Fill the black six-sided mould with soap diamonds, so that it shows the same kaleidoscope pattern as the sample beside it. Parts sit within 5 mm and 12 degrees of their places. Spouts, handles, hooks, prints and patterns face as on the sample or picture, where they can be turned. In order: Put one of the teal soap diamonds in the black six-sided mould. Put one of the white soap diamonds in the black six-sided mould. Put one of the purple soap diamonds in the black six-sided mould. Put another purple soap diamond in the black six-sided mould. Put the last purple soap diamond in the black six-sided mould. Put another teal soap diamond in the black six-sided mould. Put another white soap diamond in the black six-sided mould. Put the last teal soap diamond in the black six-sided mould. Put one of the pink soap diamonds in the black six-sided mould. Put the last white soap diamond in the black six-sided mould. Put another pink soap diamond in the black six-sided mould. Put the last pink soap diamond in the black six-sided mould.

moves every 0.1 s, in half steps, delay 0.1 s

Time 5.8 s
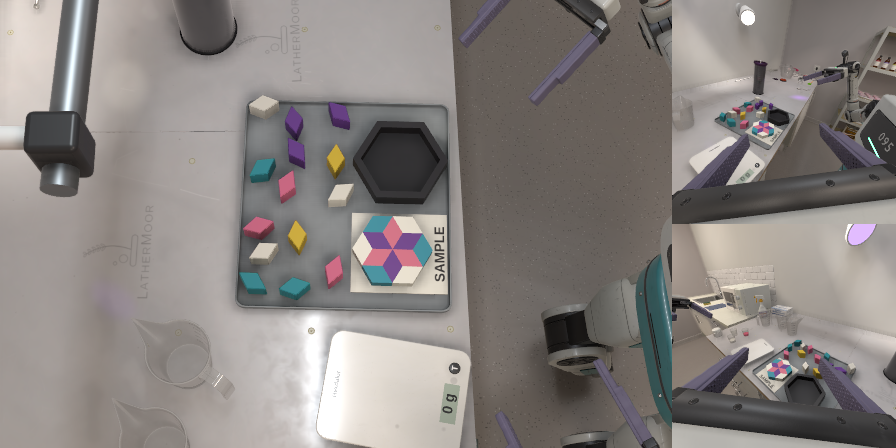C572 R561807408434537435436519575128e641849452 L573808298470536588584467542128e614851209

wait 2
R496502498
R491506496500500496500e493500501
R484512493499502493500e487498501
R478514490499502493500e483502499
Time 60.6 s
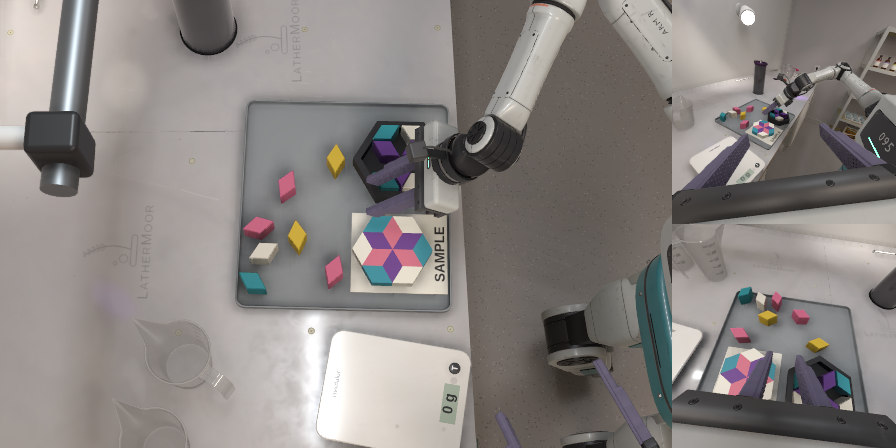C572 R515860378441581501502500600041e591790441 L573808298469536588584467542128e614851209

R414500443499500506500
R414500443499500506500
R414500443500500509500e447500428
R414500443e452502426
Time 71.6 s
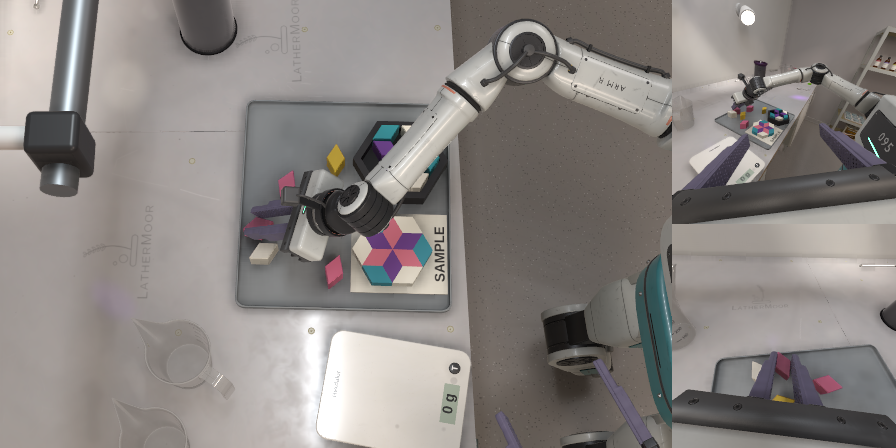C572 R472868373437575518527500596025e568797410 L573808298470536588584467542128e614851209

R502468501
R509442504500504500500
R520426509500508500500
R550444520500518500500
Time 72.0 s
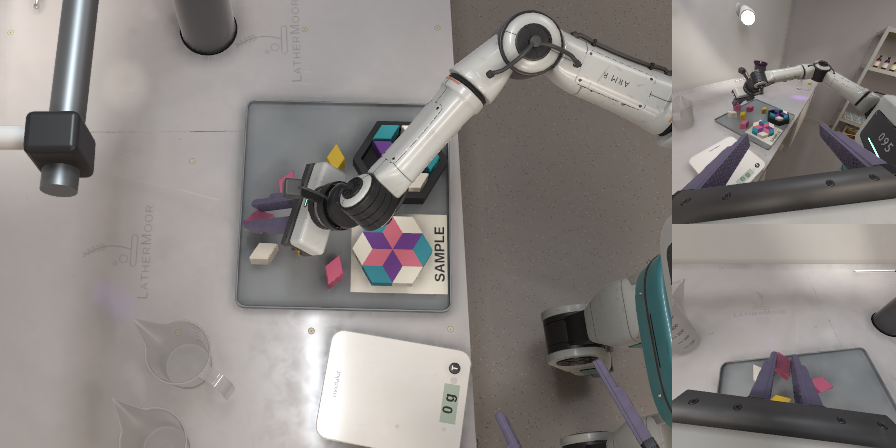C572 R475857374437575519529500596025e570791412 L573808297470536588584467542128e614851209

R577472533500528500500e523464528
R591490541501532498500e523468528
R595498543501534498500
R596502541501536498500
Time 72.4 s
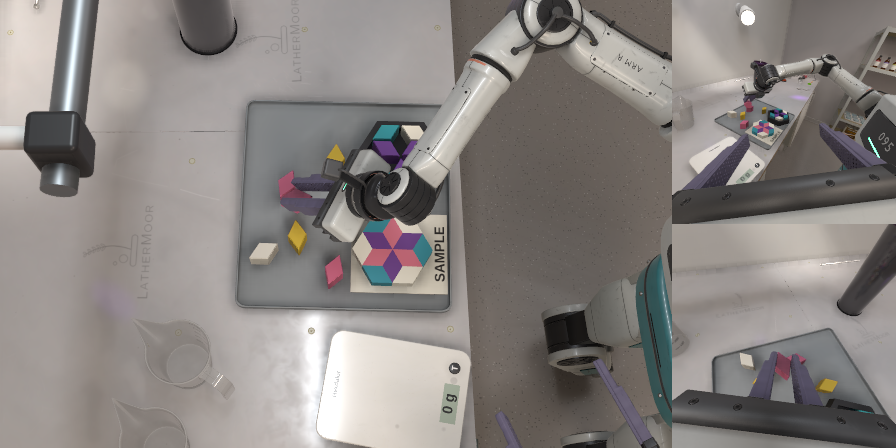C572 R493852382442575533550501587025e575785419 L573808298470536588584467542128e614851209

R597502542501538498500
R597502542501536498500
R597504542501536498500e518486519
R597504542501536498500
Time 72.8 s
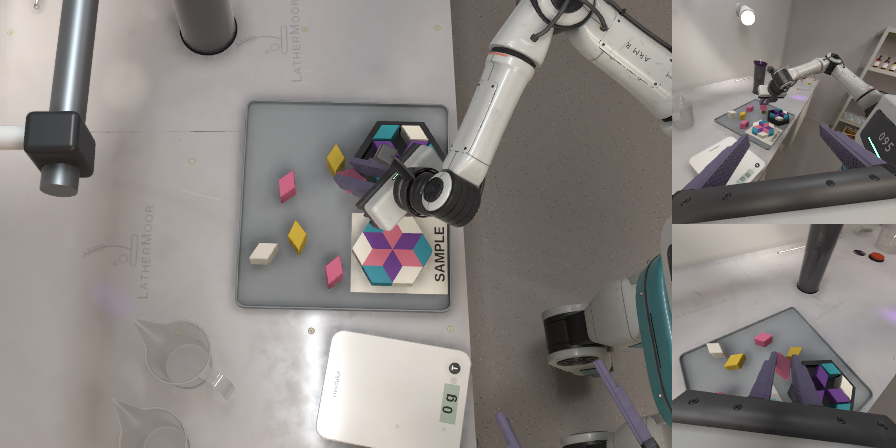C572 R515853391453575547571500570025e579783424 L573808298470536588584467542128e614851209

R596504539501536498500
R588508538500534500500
R576510532500528500500
R548514520499518497500
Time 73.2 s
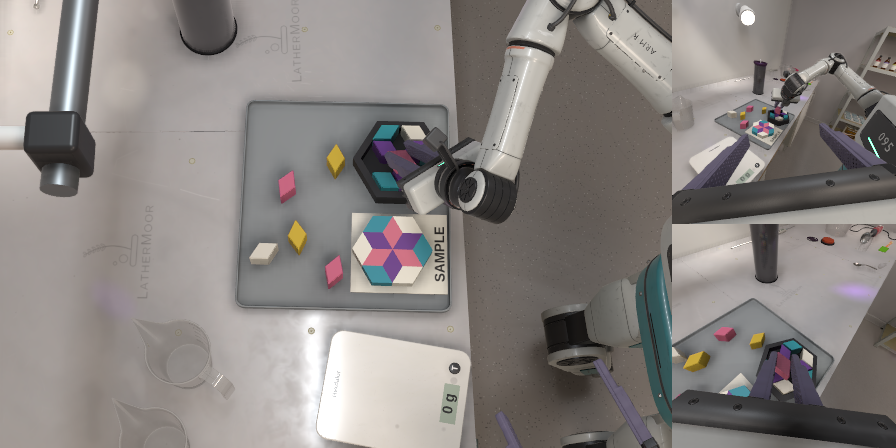C572 R534854399465575556586501552025e582783429 L573808298470536588584467542128e614851209

R521514507499510497500
R507510503501504498500
hold
R500502500
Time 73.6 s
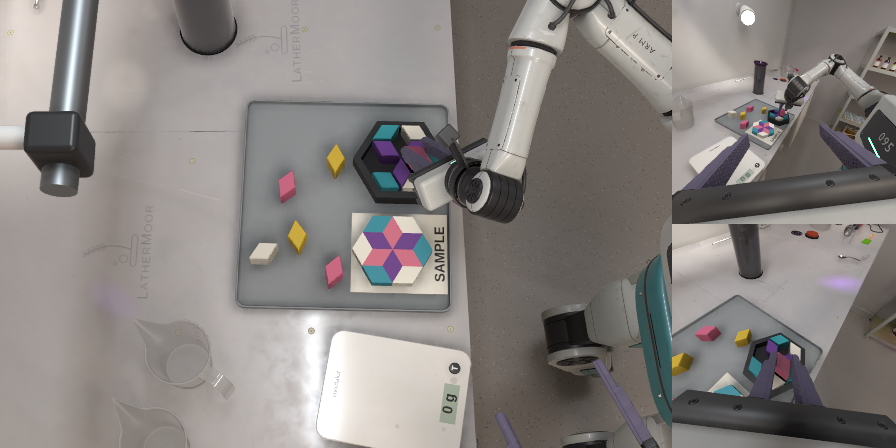C572 R537856400468575558588500548025e582784429 L573809298470536588584467542128e614851209

hold
hold
hold
R501516498
R501530498e492508494
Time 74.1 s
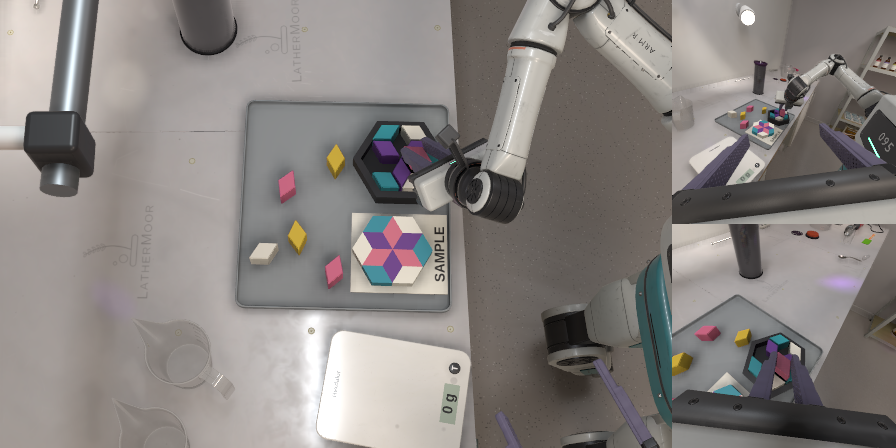C572 R537856400468575558588500548025e582784429 L573808298470536588584467542128e614851209

R501534498e492508494
R501532498e492510494
R500524500
R500514500500500500510
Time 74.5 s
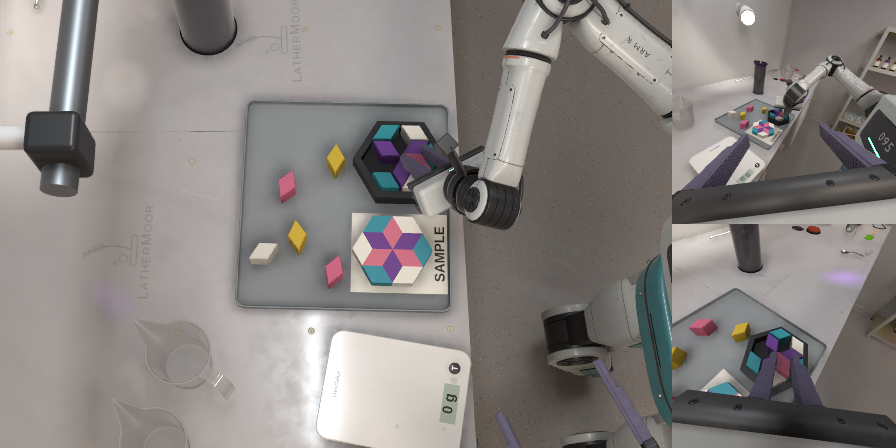C572 R537864400468575558588500548025e580786427 L573808298470536588584467542128e614851209

R500508500500500500506
hold
hold
hold
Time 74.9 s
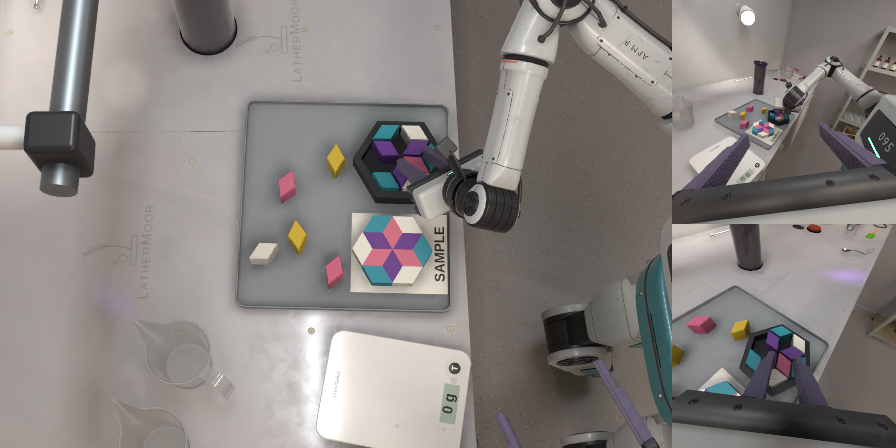C572 R537865400468575558588500548035e579787427 L573808297469536588584467542128e614851209

hold
hold
hold
hold
R496486500500498500515
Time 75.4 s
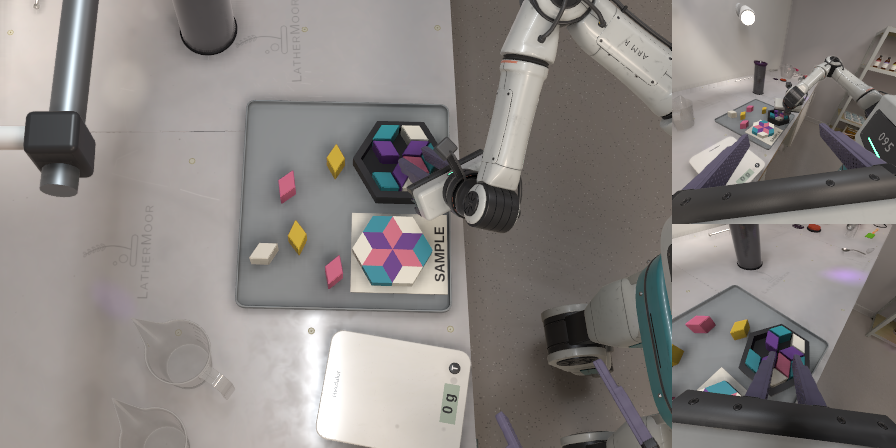C572 R537865400468575558588500548031e579787427 L573809297470536588584467542128e614851209

R489474495500496500500
R467472481500486500500
R447480467500474500500
R432488461500468500500
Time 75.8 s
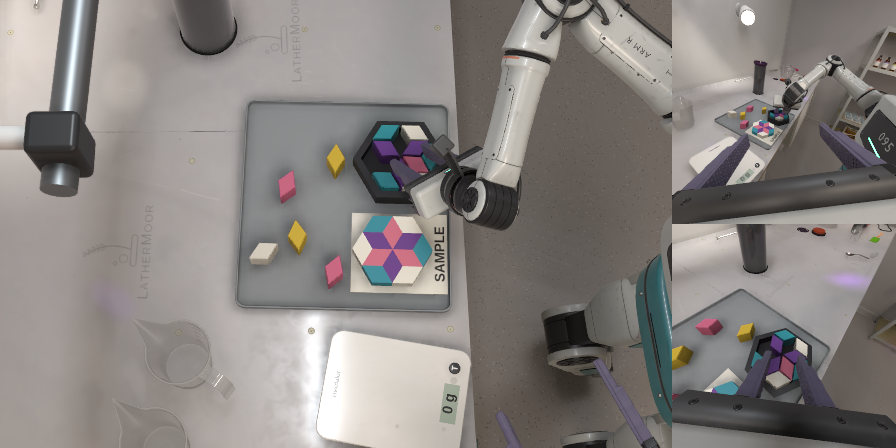C572 R532860397464575555584500555046e580785426 L573808298470536588584467542128e614851209

R429496457500466500500
R428500456499464502500e491498485
R429500457499464502500
R429500457500466500500
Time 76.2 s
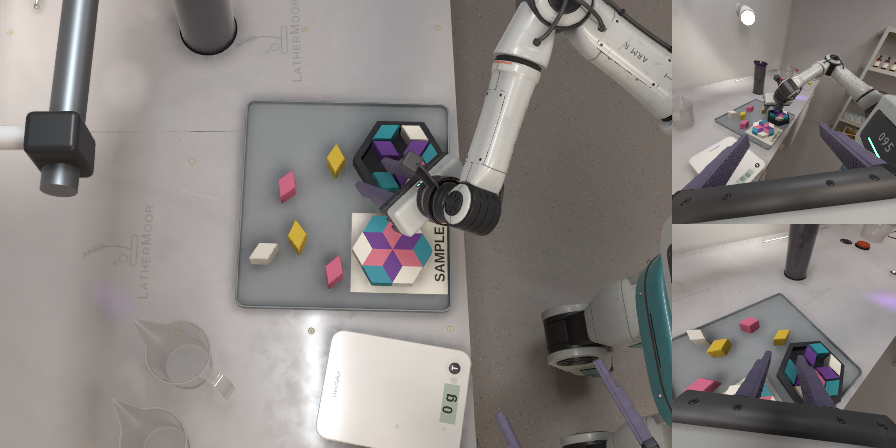C572 R516859388451575544566500575046e577785423 L573808298469536588584467542128e614851209

R429500457498466499500
R429500457499464502500
R430500455499464502500
R430502455499464502500e491506487
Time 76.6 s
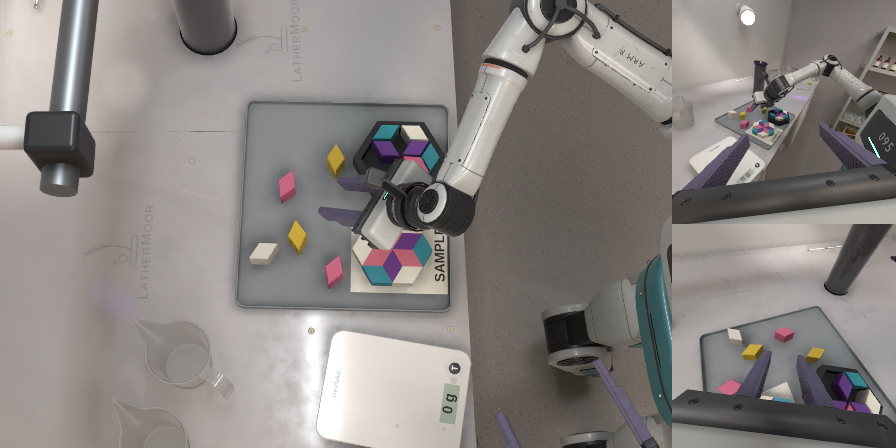C572 R501859378442575530545499589046e575787420 L573808298469536588584467542128e614851209

R430502455499466502500
R432504456498466499500
R431506458498466499500
R435508460499468502500
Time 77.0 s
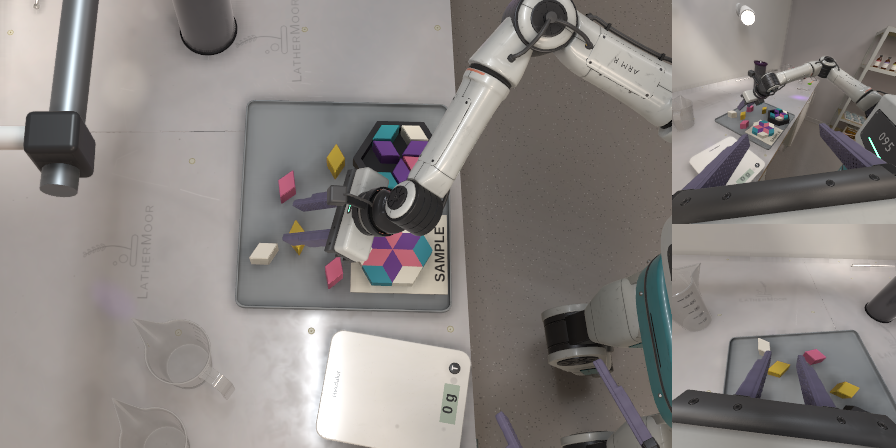C572 R485860368436576513520499598046e572790416 L573808297469536588584467542128e614851209

R446514465499472502500
R464516477499480502500
R484516491
R497510497
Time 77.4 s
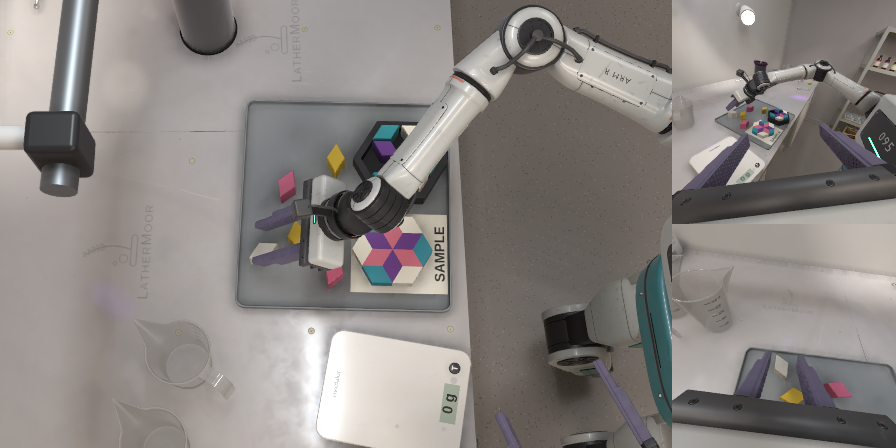C572 R475863362434575502502500600046e570794413 L573809297469536588584467542128e614851209

R501506498
hold
hold
hold
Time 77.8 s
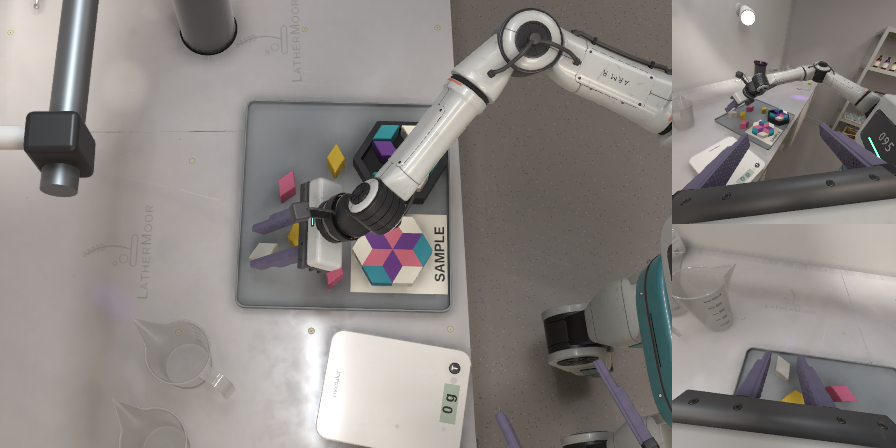C572 R475864362434575502502500600046e569795413 L573808298470536588584467542128e614851209

R500504500
R499508502
R500516500
R500520500
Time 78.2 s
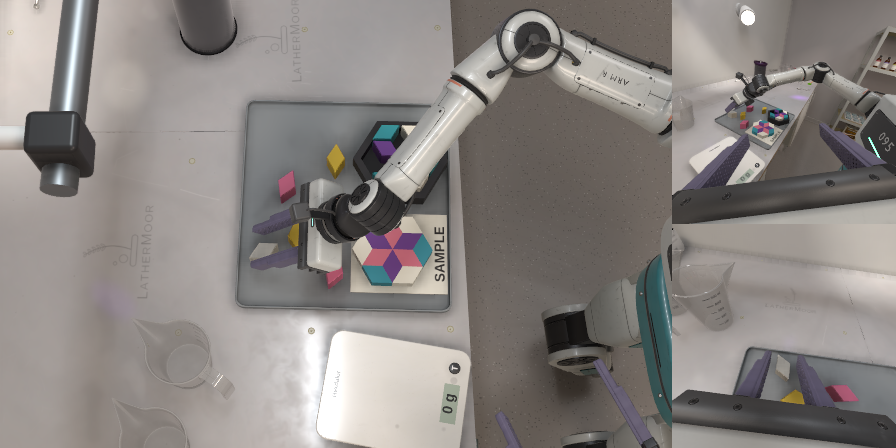C572 R475866362434575502502500600046e569796413 L573808298470536588584467542128e614851209

R500516500
R500510500
R500506500
hold
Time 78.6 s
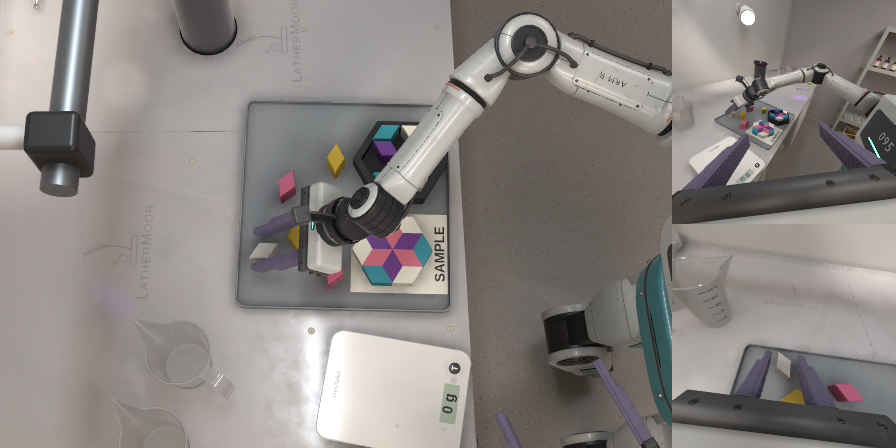C572 R475869362434575502502500600046e569797413 L573808298470536588584467542128e614851209

hold
R500500500500500500475
hold
hold
hold
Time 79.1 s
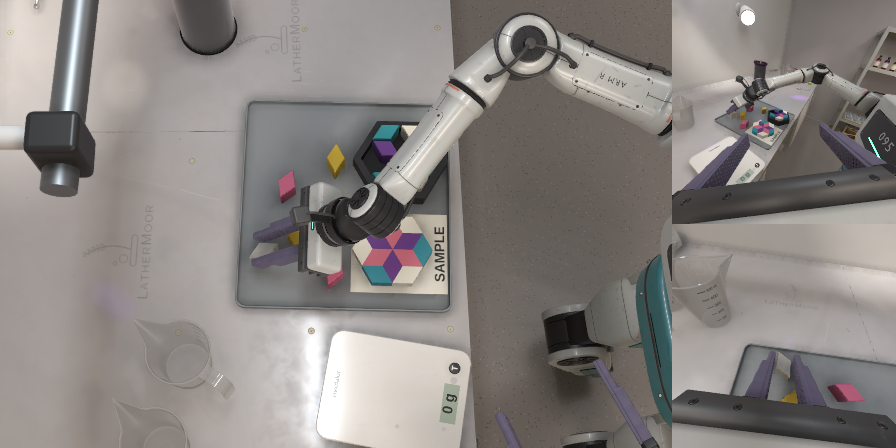C572 R474869362434575502502500600025e569797413 L573808298470536588584467542128e614851209

R500498500
R500484500e503486499
R502464501500500500495e507476503
R510438507500494500500e517468521
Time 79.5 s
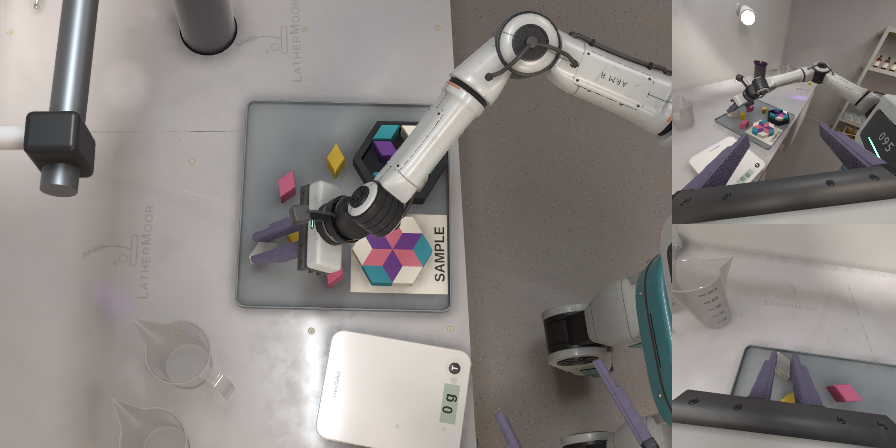C572 R475865362434575502502500600025e569794413 L573809298470536588584467542128e614851209

R520426518501486498500
R534444533501476498500
R545476540500468500500
R550494545498464499500
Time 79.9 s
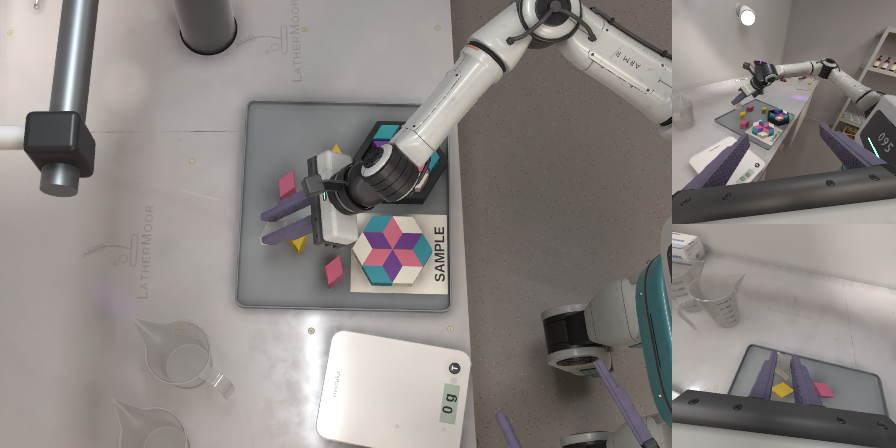C572 R482854368435575491485499599025e578790427 L573808297470536588584467542128e614851209

R552498545498464499500
R552500545500464500500
R552502545500464500500
R552502545501462498500
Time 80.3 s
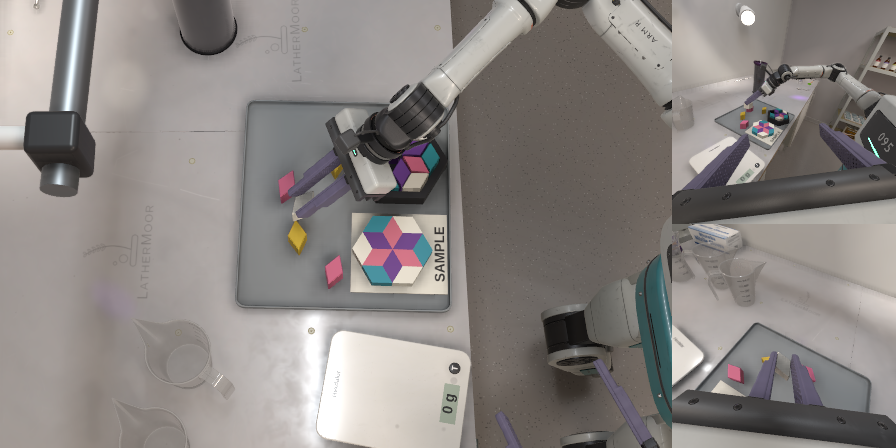C572 R493853378440575473459500591025e592795444 L573808297470536588584467542128e614851209

R552502545501462498500
R554502546501464498500
R554502546500464500500
R554502546502462501500
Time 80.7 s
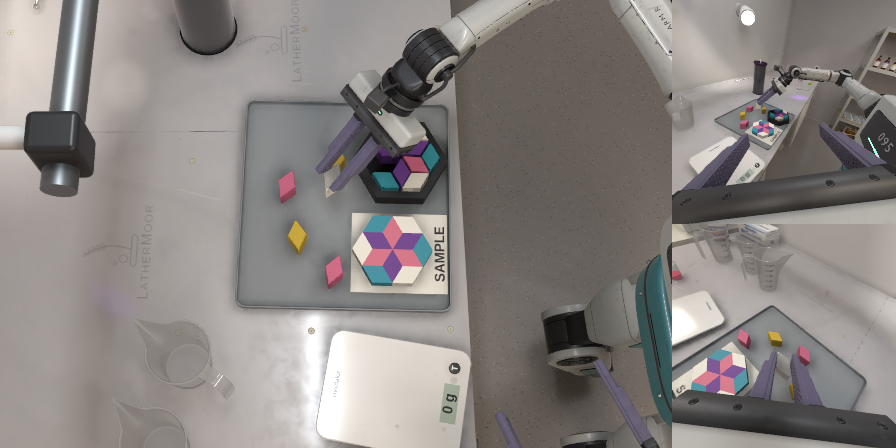C572 R505854388450575457435500576025e605801454 L573808298470536588584467542128e614851209

R552504545503462499500
R551506543501464498500
R546508538500468500500
R532512527500478500500
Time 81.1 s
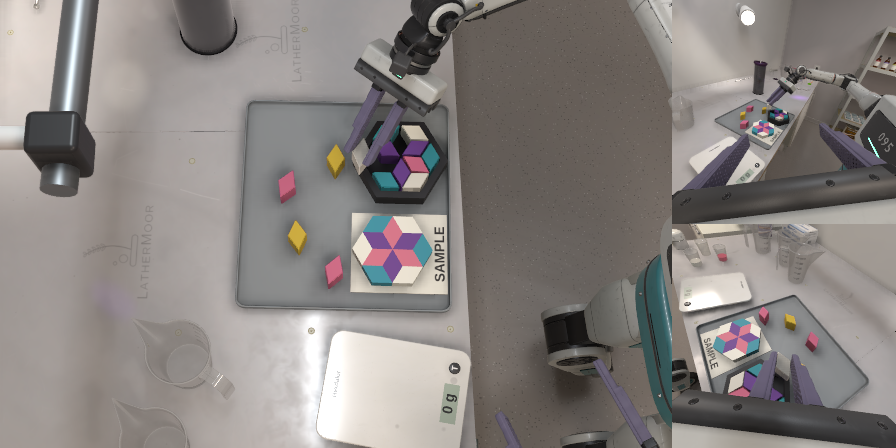C572 R517855398463575446417500556025e613805458 L573808298470536588584467542128e614851209

R515512516500488500500
R506510505
R502506501
hold
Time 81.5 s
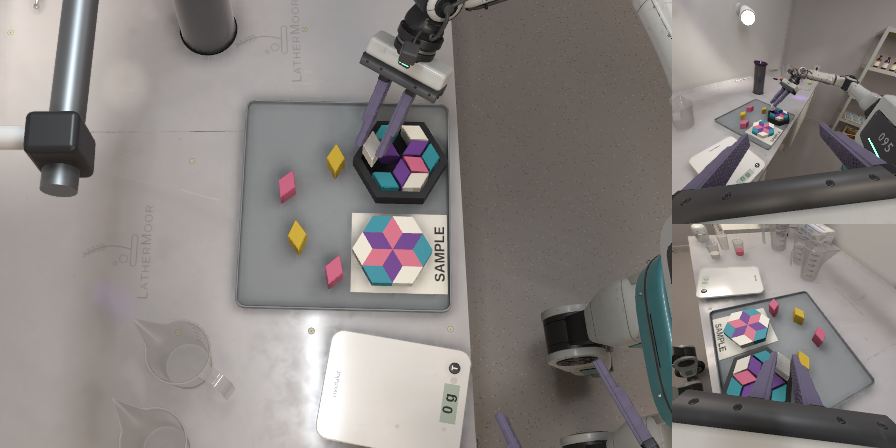C572 R519857400466575444415500552025e614806458 L573808298470536588584467542128e614851209

hold
hold
R500510500
R500522500
R500532500e496500498
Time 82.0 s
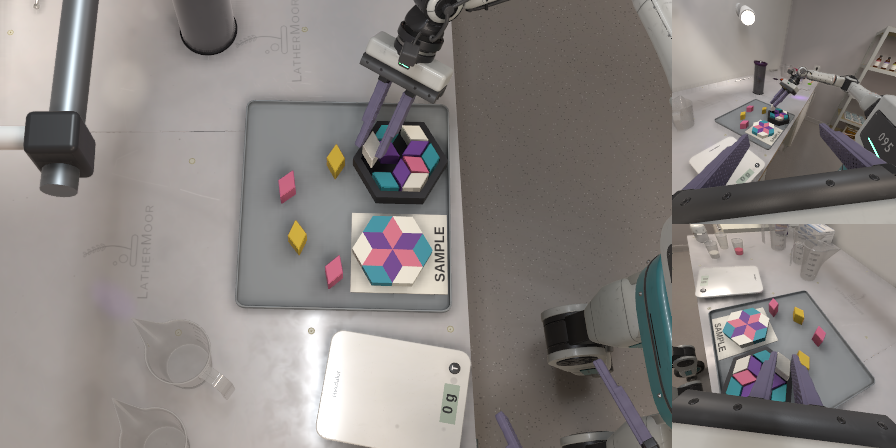C572 R519858400466575444415500552025e614807458 L573808297470536588584467542128e614851209

R500536500e498498499
R500532500
R500524500
R500516500
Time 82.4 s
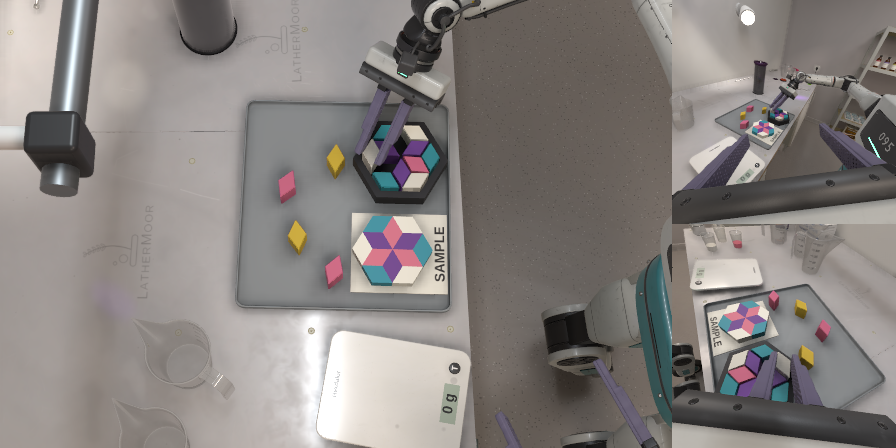C572 R519865400466575444415500552025e614807458 L573808298469536588584467542128e614851209

R499510502500500500510
R499504502500500500506
R500500500
hold
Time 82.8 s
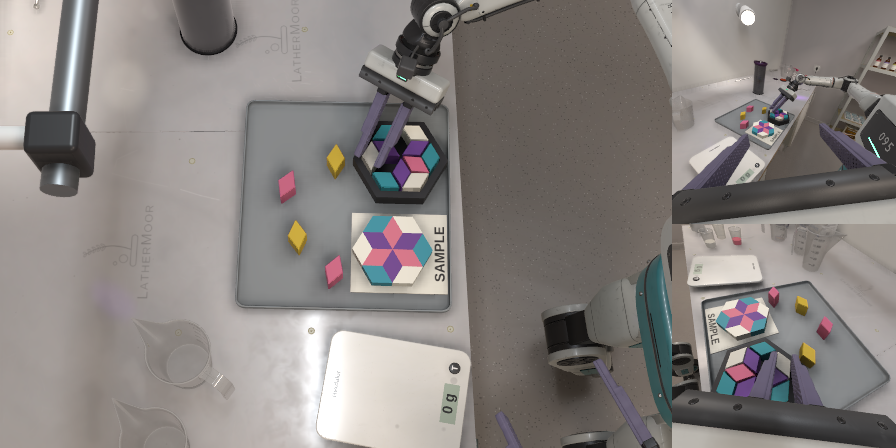C572 R519867400466575444415500552029e614807458 L573808297469536588584467542128e614851209

hold
hold
hold
hold
R500486500500500500515
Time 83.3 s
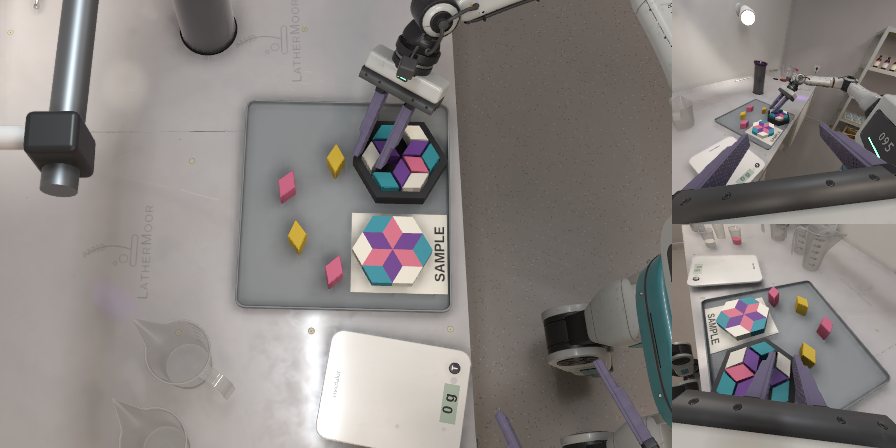C572 R519867400466575444415500552031e614807458 L573808298470536588584467542128e614851209

R495472498
R471464491502508501500
R440466482503520499500
R420478473501526498500
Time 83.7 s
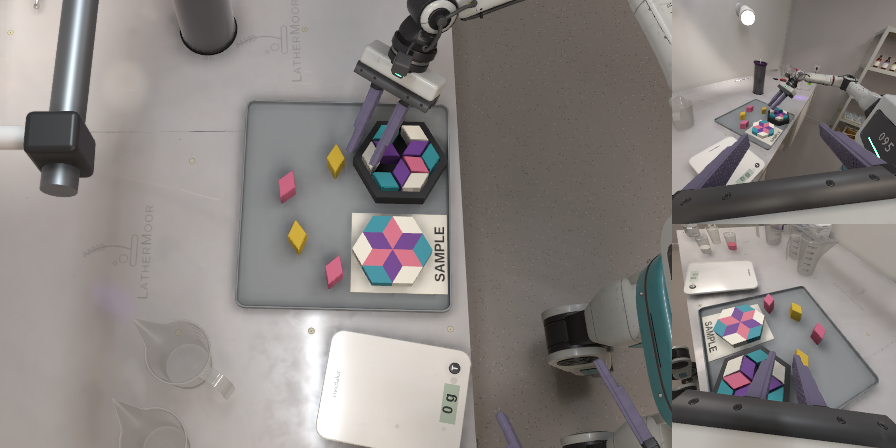C572 R512860398462576447419500558046e609805456 L573808298469536588584467542128e614851209

R408494470501528498500
R404502470503530499500e430476455
R408506471502530501500e432478452
R423512476502526501500e444486455
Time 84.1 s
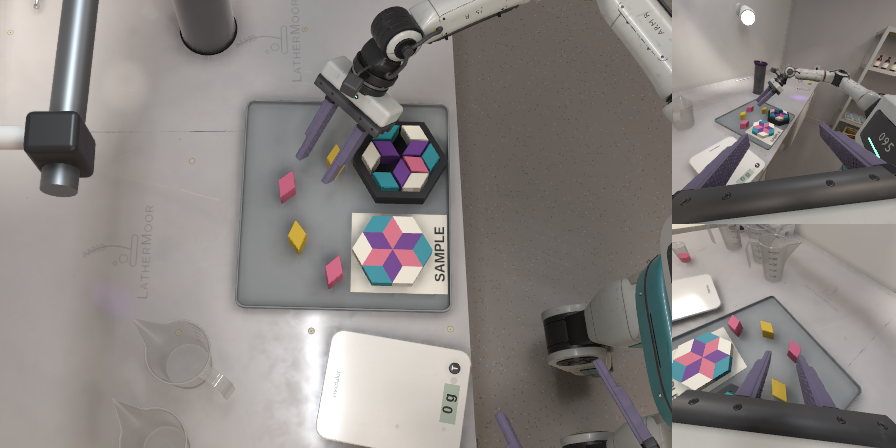C572 R492860391453577457433500574046e594800446 L573808297469536588584467543128e614851209

R445524482500520500500e457494463
R468520492
R489514500
hold
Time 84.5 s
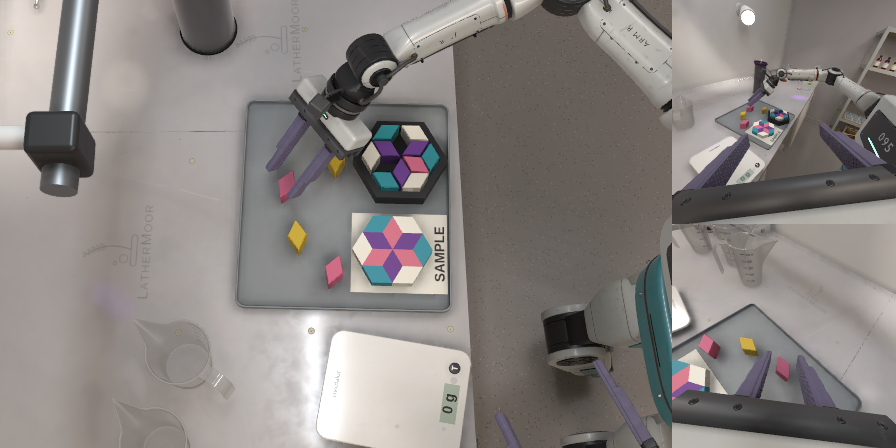C572 R484864389449577461440500580046e587800441 L573808298470536588584467542128e614851209

R500504500500502500500
hold
R501500498
hold
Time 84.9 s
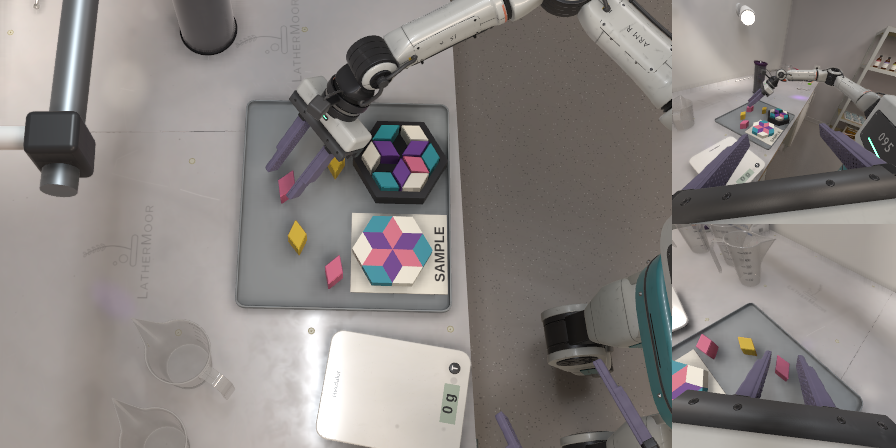C572 R484864389449577462440500580046e587800441 L573808297469536588584467542128e614851209

hold
hold
R500508500
R500516500
R500518500
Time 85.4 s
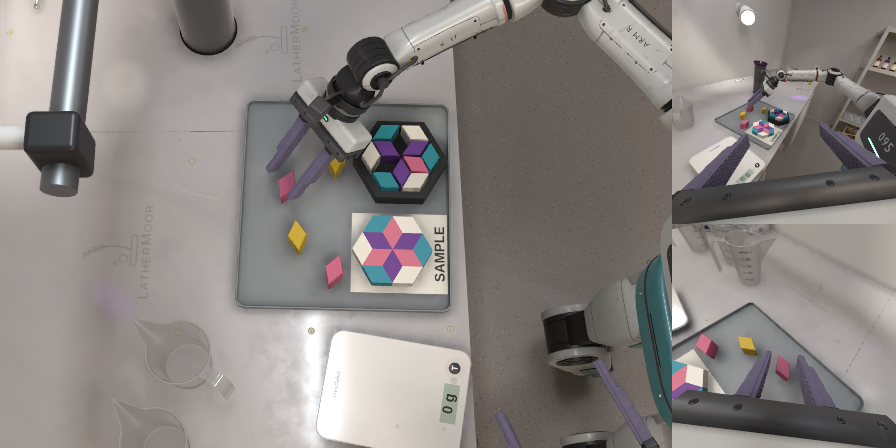C572 R484866389449577462440500580046e587801441 L573808298470536588584467542128e614851209

R500516500
R500510500
hold
hold
